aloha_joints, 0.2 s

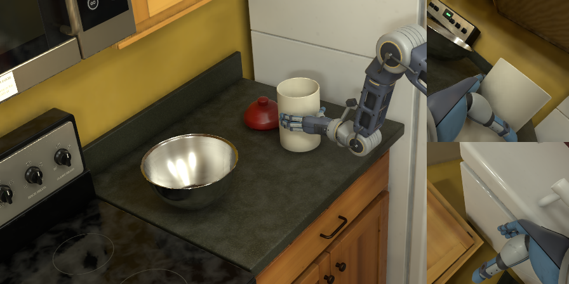R joints 13 -18 0 136 -3 -38 93, 631 -193 535, 88 45 13, 44 -89 9, 81, tips 13 -10 103, 18 89 104, 3 90 105, -11 90 102. L joints -13 59 -2 107 9 -76 89, 846 9 116, 76 -64 0, -64 -76 0, 81, tips 3 10 101, 18 -115 86, 3 -115 88, -11 -114 86. Torso joints 629. Camera -182 1481 1163, 59 -61 -53, -76 -64 -10
[-0.220, 1.033, -0.031, 1.866, 0.155, -1.323, 1.561, 1.00, 0.003, 0.010, 0.101, 0.018, -0.115, 0.086, 0.003, -0.115, 0.088, -0.011, -0.114, 0.086, 0.222, -0.309, 0.006, 2.378, -0.054, -0.664, 1.627, 1.00, 0.013, -0.010, 0.103, 0.018, 0.089, 0.104, 0.003, 0.090, 0.105, -0.011, 0.090, 0.102, 0.629]

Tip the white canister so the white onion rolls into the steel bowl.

[-0.220, 1.036, -0.032, 1.865, 0.155, -1.326, 1.560, 1.00, 0.003, 0.010, 0.100, 0.017, -0.115, 0.086, 0.003, -0.116, 0.088, -0.011, -0.114, 0.085, 0.222, -0.309, 0.006, 2.379, -0.054, -0.664, 1.627, 1.00, 0.013, -0.010, 0.103, 0.018, 0.089, 0.104, 0.003, 0.090, 0.105, -0.011, 0.090, 0.102, 0.629]
